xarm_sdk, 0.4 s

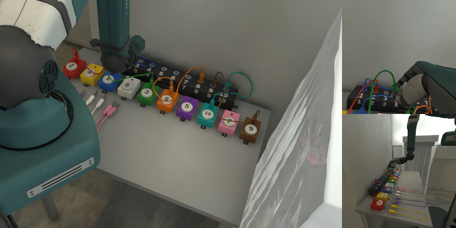R 488 365 913, 16 55 -82, 95 16 29, 2, tips 14 36 124, 16 60 124, 7 44 63. Base. Camera -12 -411 1653, 46 48 -75, 79 -60 9
arm.set_servo_cartesian([487.6, 365.5, 912.9, 160.8, -29.4, 109.1])
arm.set_gripper_position(15)
arm.move_thumb(14.5, 35.5, 123.5)
arm.move_index(15.7, 60.1, 124.4)
arm.move_middle(6.8, 44.3, 63.3)
base.move(0.0, 0.0, 0.0)

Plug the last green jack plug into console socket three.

arm.set_servo_cartesian([569.4, 427.0, 896.7, 167.1, -43.0, 96.9])
arm.set_gripper_position(0)
arm.move_thumb(16.8, 48.4, 119.2)
arm.move_index(17.4, 48.5, 119.8)
arm.move_middle(6.8, 44.3, 63.2)
